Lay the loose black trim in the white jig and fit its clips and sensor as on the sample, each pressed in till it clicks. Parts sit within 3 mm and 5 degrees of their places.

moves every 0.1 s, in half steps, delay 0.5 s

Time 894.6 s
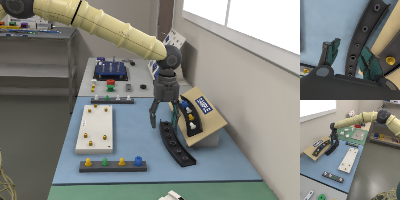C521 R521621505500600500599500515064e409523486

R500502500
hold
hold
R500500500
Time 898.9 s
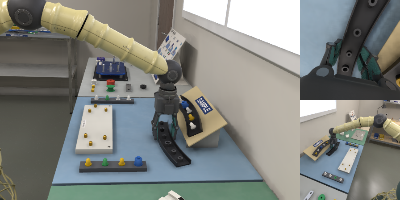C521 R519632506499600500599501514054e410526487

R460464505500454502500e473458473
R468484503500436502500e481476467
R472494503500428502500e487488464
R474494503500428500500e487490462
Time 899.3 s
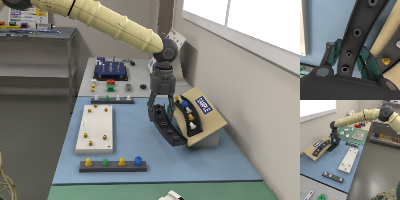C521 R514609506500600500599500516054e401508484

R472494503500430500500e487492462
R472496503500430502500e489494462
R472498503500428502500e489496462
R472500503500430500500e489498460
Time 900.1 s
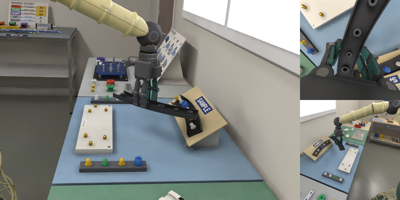C521 R500602507499600500544501590054e394500469

R472504503500430502500e491508462
R470502505502430502500e493510460
R472502505502430500500e491510460
R472504503500428500500e493512464
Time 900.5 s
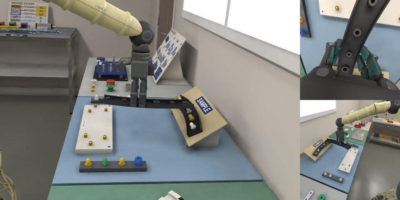C521 R494602508500600499496501600054e392500462

R472504503500428500500e493514464
R472504505500430502500e493516464
R472506503500430502500
R472508503500430500500
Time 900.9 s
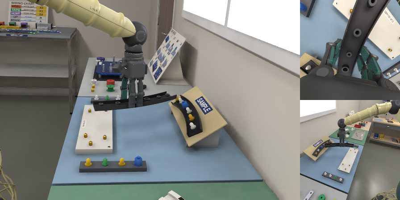C521 R487603509499600500439500579054e390502451

R464512505502438500500
R454518506502452502500e489512466
R460526505500472502500e495512474
R472532503
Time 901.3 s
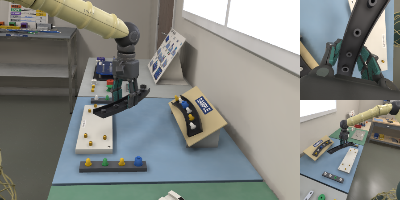C521 R482604510500600499409500542054e389505446

R486526504
R494516502
hold
hold
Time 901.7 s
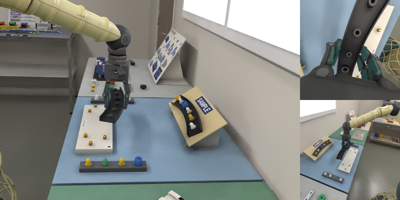C521 R473607510500600500400500496054e387507438

R500498502
hold
hold
hold
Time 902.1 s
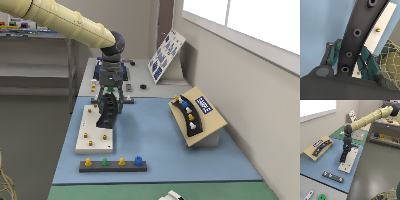C521 R470613511499600499400499492054e387509437

R482506503
R464518507500498498500
R454534508
R452548508e498508490
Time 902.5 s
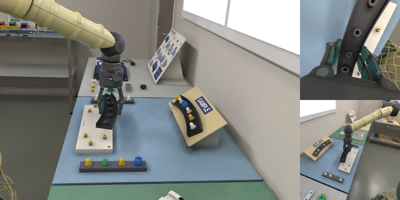C521 R470613511499600500400499492054e388509437

R470548505
R490538502
R498528502
R500522502
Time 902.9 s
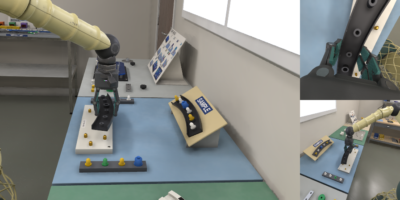C521 R463617512500600499400500491054e386507436

R500514500
hold
hold
R500504500
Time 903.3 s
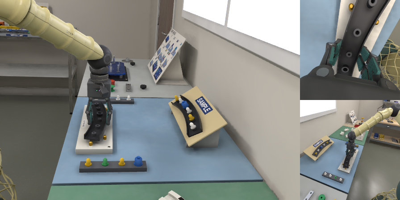C521 R459626513500600500400500491054e387510435

hold
R500506500500500500500
R500508500
R500510500
hold
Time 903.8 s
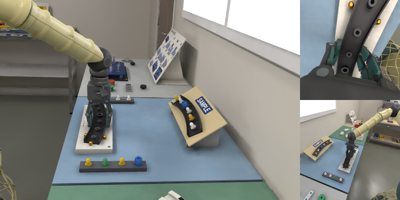C521 R459627512500600500400500492054e388511436

hold
R500502500
R500496500
R500494500
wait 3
R502498500
R502498500500502500500
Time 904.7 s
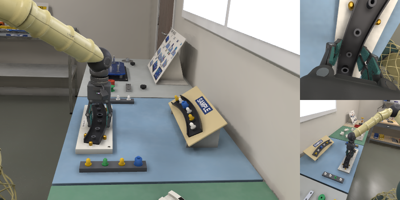C521 R459627512500600500400500492054e388510436

hold
R500502502
R500504502
R500508500
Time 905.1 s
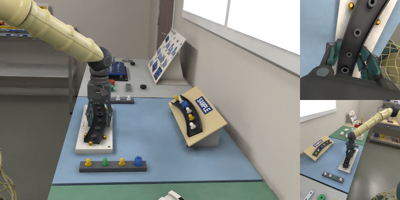C521 R459626512500600500400500492054e387510436

R500510500e504510498
R500512500
hold
hold
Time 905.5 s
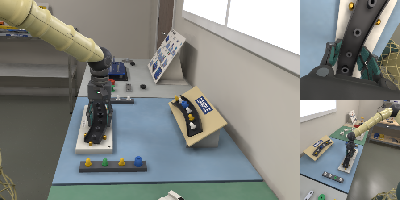C521 R459627513500600500400500492054e388510436

hold
R500504502502500500516
hold
R500502500
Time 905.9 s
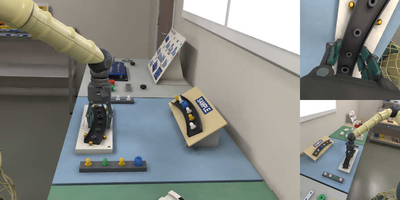C521 R459628512500600499400500492054e388511436

hold
R498496500
R500482502
R502462498
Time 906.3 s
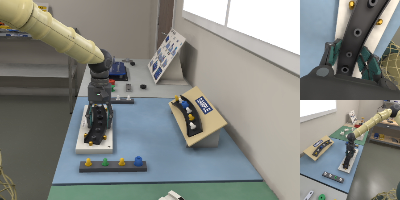C521 R459628513500600499400499492066e389511436

R506442486
R513434470e475482477
R526456441e477500463
R539486415e483516457
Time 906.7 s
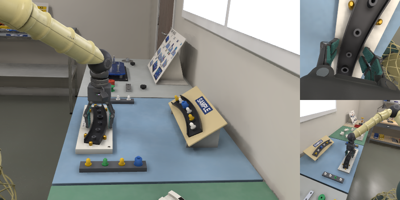C521 R459627512500600500400500492070e388511436

R543502403e485522457
R543502403e487524460
R543500405e489526464
R543502405e491526468
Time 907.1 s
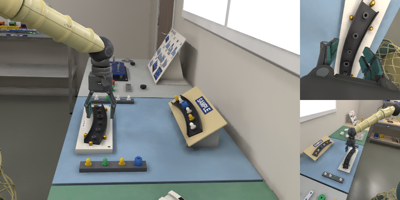C521 R463615505500600500400500492070e383508431

R543504405e493526472
R543502405e493524474
R541506409e499528478
R539512415
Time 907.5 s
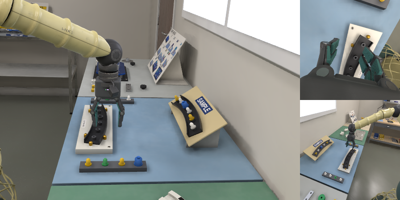C521 R472615484499600500400499492070e380513422

R528520435
R517524461
R509518484
R502512496
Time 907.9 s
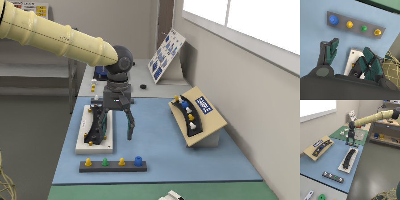C521 R482616463499600500400499492070e379519416

hold
hold
hold
hold
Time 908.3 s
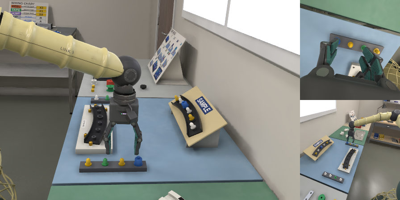C521 R486621453499600500400499492070e380524414

hold
R500498504
hold
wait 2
R498516500500500500460
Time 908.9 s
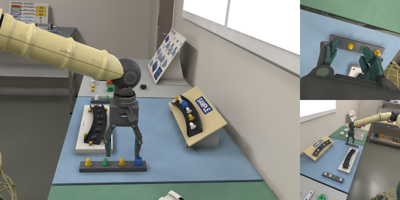C521 R486622453500600500400500492070e380524414

R496532500
R498536500
R500526500e506518496
R500514500
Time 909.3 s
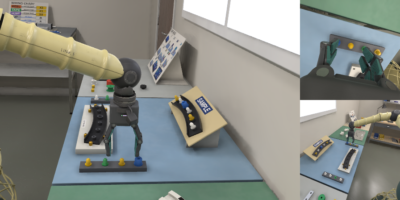C521 R486621453500600500400500492070e380524414

hold
hold
hold
R500498502500500500477
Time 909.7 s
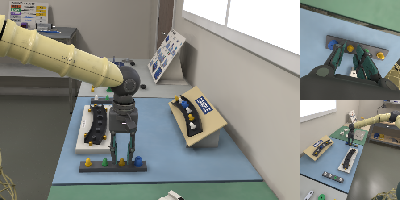C521 R486628453500600499400500492030e381527414

hold
hold
hold
hold
hold
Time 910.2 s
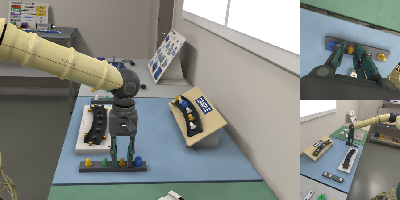C521 R486629453500600500400500492030e381527413

R500490502
R500474502
R496450508
R491428520
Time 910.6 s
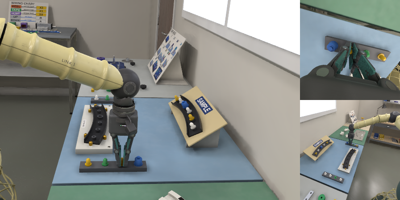C521 R486629453500600500400500492007e381527413

R485428544e488462510
R476450571e495468516
R471476589e503470524
R469490595e507472530
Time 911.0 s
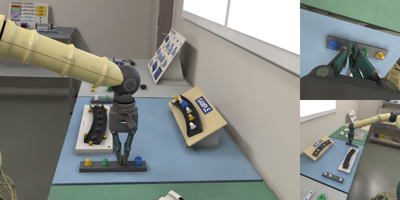C521 R486623453500600500400500492006e380524414

R465498597e511476532
R465500599e513480532
R467498597e515480537
R465500599e517480541
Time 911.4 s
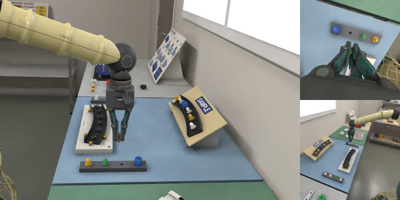C521 R482612465500600500400500492006e378518416

R465500599e517482541
R467500597e519482545
R467500597e518482549
R465500597e518484551
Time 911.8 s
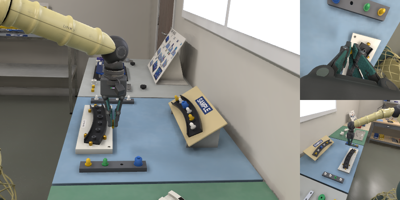C521 R473612489500600499400500492006e381511425

R467500599e518486553
R465500599e520486557
R465500597e520486559
R465500597e518486561
